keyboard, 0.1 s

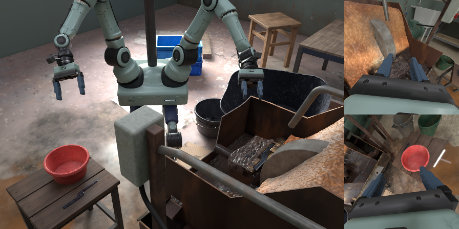R -421 664 1087, 19 72 -66, -97 26 1, 94. L 307 622 1010, -8 27 -96, -100 2 9, 48. Camera 1007, 0 58 82, 100 0 0

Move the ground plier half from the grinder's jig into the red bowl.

R> a10 f5 w10 i2 e3 j1 L> f12 s15 i2 q2 j1 x8
